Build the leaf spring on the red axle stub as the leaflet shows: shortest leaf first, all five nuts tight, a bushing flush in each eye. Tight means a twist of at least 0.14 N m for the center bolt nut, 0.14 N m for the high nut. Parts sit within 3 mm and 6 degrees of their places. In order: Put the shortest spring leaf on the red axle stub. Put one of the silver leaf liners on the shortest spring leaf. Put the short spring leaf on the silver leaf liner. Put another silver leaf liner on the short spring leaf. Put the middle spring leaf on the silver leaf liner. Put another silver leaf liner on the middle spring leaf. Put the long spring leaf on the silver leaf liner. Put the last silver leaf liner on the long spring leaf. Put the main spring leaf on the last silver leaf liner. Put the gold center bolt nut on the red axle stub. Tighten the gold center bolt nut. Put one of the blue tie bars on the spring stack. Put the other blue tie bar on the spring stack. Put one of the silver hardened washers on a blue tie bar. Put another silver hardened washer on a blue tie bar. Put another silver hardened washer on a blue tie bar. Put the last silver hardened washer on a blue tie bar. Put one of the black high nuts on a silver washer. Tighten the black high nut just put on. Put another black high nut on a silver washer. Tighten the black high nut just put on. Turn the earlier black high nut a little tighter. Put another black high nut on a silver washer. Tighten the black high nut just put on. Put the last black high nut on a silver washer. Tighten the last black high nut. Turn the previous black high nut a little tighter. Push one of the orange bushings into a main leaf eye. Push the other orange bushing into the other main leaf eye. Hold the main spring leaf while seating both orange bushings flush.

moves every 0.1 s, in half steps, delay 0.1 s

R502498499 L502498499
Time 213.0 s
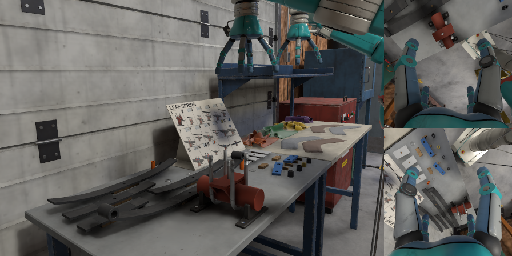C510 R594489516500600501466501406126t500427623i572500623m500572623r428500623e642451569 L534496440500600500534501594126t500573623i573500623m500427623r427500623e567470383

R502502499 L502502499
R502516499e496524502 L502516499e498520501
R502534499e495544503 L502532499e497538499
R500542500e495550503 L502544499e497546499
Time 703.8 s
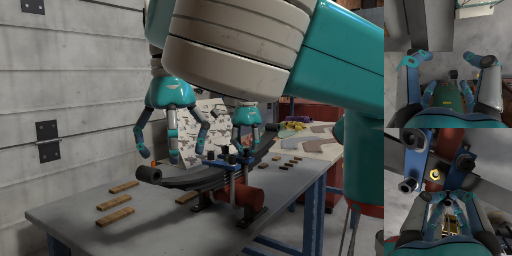C510 R535552449500600501593500537014t500487623i513500623m500514622r485500623e580508506 L489531374500600500600500510077t500545623i545500623m500455623r455500623e507491306

R502494496499616498500
R502494496500618500500t500516490i478501485
R502496496500616500500e500510497
R500494497500616500500
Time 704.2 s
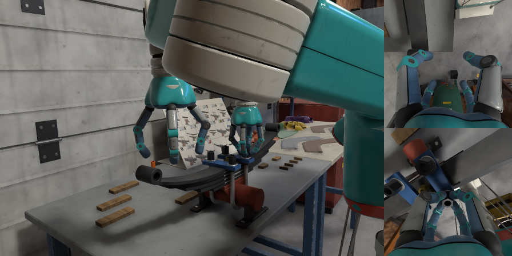C510 R536552449500600501581500441014t500487623i513500623m500514622r486500623e580509506 L489531374500600500600500510077t500545623i545500623m500455623r455500623e507491305

R500494497499616498500
R500494497499616498500
R500494497500616500500
R500494497500608500500
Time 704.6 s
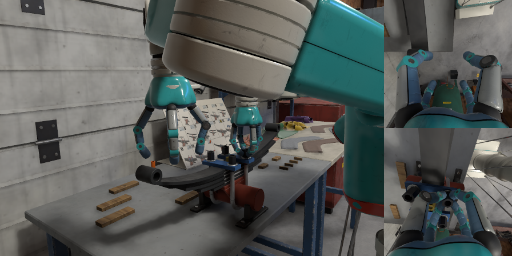C510 R536552449500600500517500401014t500487623i513500623m500514622r486500623e580510506 L489531374500600500600500510077t500545623i545500623m500455623r455500623e507490305

R500494497500568500500
Ri478501486r523501486
hold
hold
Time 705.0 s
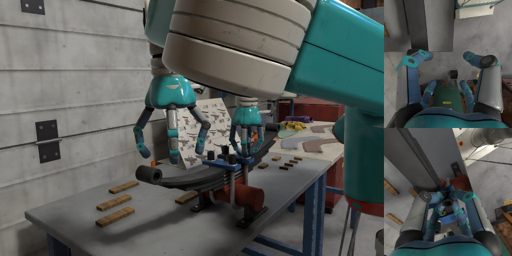C510 R536552449500600500465500406014t500487623i513500623m500514622r485500623e579511506 L489531374500600500600500509077t500545623i545500623m500455623r455500623e507490305

R499494498500494500500t500509496i488501494m500488494r512501494
R499494498500486500500t500501500i499500500m500499500r501500500
R499494498500468500500t500499500i501500500m500501500r499500500
R500496500498448501500t500498500i502500500m500503500r497500500
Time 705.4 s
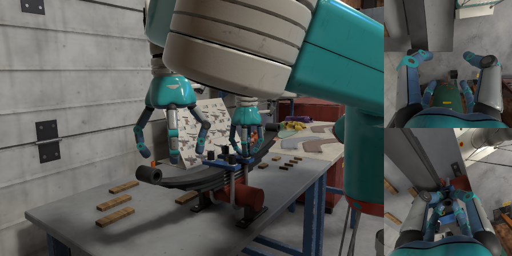C510 R536552449500600500473501404017t500485624i514500624m500515623r484500623e579510506 L490531374500600500600500510077t500545623i545500623m500455623r455500623e507490305

R502496499500420503500t500497499i503500499m500503499r496500499
R502496499501396502500t500495499i506500499m500506500r495500500
R502496499500388500500t500495499
R502498499500386500500t500497500m500503500
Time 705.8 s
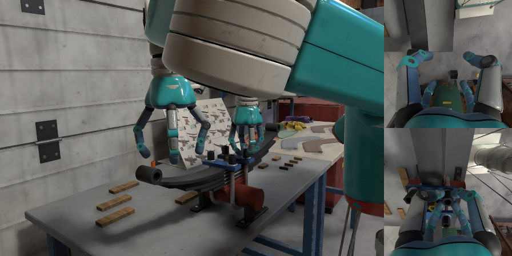C510 R536552449500600500537500407026t500480623i519500623m500520622r480500623e579509506 L489531374500600500600500510077t500545623i545500623m500455623r455500623e507490305

R501498502501386502500m500501500
R501496502501388502500r499500500e500504500
R502496499500388500500
R502496499500386500500
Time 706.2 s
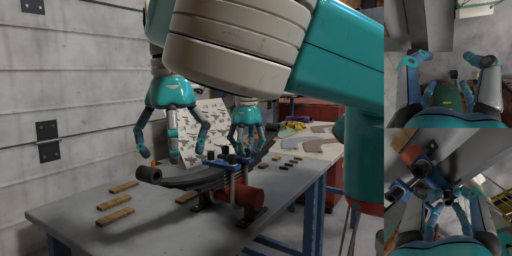C510 R536552449500600500595500468030t500478623i521500623m500521623r479500623e579509506 L490531374500600500600500509077t500545623i545500623m500455623r455500623e507491305

R502496499500386503500
R502496499500386503500
R502496499500386500500
R502496499500386500500
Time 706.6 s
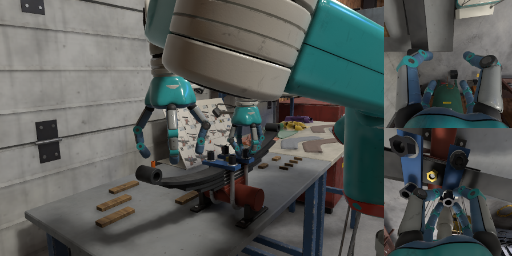C510 R536552449500600500591500541030t500478623i522500623m500521623r478500623e580508506 L490531374500600500600500510077t500545623i545500623m500455623r455500623e507491305

R502498499500386500500
R503496500501386502500
R503496500500388503500
R500496500498388501500
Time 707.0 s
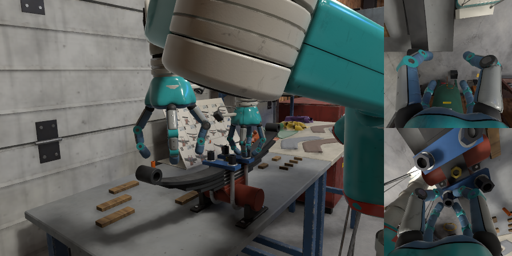C510 R536552449500600501527499596030t500478623i522500623m500521623r478500623e579507506 L489531374500600500600500510077t500545623i545500623m500455623r455500623e507491305

R500498500500386500500
R502496499501386502500e499504498
R502496499501386502500
R502496499500386500500
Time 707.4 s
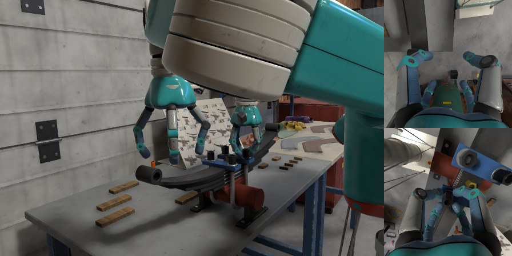C510 R536552449500600500444499583030t500478623i522500623m500521623r478500623e580507506 L489531374500600500600500509077t500545623i545500623m500455623r455500623e507491305

R502496499500388500500
R502496499500386500500
R502496499500386500500
R502496499501388502500
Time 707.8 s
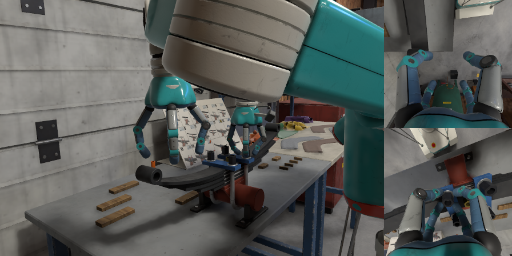C510 R536552449500600500401500511030t500478623i522500623m500521623r478500623e580506506 L489531374500600500600500510077t500545623i545500623m500455623r455500623e507491305

R502498499500386503500
R502498499500394500500
R500496500500434500500
hold
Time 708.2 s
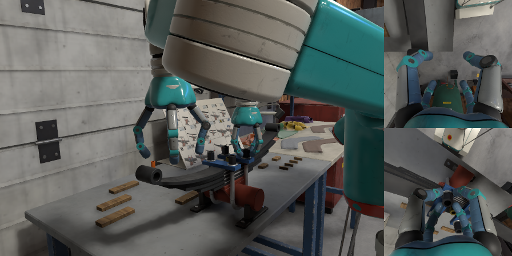C510 R536552449500600500425500434030t500478623i522500623m500521623r478500623e580506507 L490531374500600500600500510077t500545623i545500623m500455623r455500623e507491305

R503496500
hold
Rt500504500i497500500m500497500r504500500
Ri496500500r505500500
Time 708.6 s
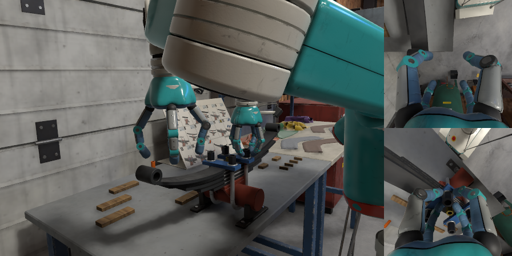C510 R536552449500600500432500426030t500478623i522500623m500521623r478500623e580506507 L490531374500600500600500510077t500545623i545500623m500455623r455500623e507491305

R502496499500504500500t500504500i496500500m500496500r505500500
R502496499500514500500t500504500i496500500m500496500r505500500
R502496499500530500500t500504500i496500500r505500500
R502496499500560500500t500504500i495500500m500496500r505500500
